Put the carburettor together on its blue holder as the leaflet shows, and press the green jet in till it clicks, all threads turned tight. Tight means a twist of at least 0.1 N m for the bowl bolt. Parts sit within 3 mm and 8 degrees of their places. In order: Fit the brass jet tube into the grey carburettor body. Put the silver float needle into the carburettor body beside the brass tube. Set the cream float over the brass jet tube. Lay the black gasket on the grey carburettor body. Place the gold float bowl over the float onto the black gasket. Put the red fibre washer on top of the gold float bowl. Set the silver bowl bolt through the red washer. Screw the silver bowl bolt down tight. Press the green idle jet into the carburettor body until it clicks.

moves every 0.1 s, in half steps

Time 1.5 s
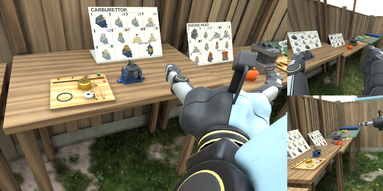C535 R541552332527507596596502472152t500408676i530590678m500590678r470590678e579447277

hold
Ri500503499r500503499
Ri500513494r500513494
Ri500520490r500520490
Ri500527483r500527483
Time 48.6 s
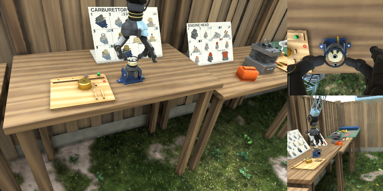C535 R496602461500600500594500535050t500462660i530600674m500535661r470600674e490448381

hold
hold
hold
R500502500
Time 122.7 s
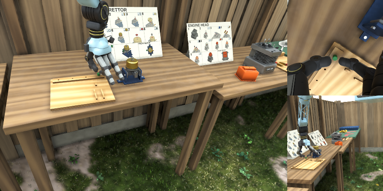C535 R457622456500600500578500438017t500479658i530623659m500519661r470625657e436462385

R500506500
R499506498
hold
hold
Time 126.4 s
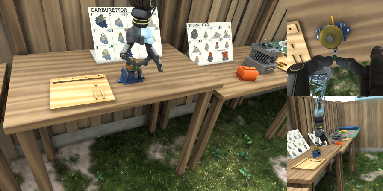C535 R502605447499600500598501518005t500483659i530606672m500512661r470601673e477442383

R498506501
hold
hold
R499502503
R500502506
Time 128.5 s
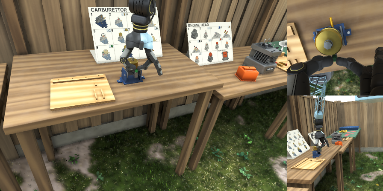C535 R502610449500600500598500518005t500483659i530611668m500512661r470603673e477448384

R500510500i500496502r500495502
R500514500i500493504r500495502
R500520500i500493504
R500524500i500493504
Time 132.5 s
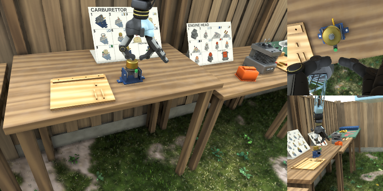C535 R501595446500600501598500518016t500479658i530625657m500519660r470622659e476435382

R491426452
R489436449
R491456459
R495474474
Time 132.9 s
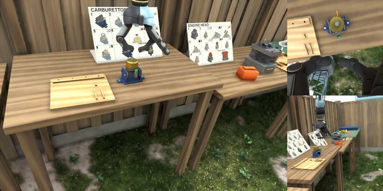C535 R499583437500600501598500518016t500479658i530625657m500519660r470622659e474418377

R498488488
hold
hold
hold
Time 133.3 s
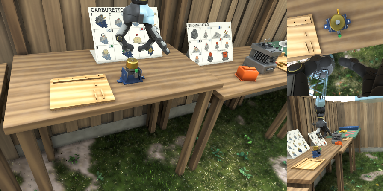C535 R499582437500600500598500518016t500479658i530625657m500519660r470622659e474417376

hold
hold
hold
hold
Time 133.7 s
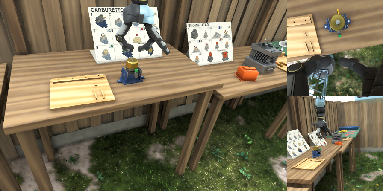C535 R499582437500600500598500518016t500479658i530625657m500519660r470622659e474417376

hold
hold
hold
hold
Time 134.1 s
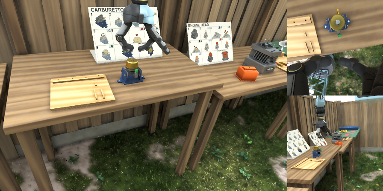C535 R499582437500600500598500518016t500479658i530625657m500519660r470622659e474417376

done
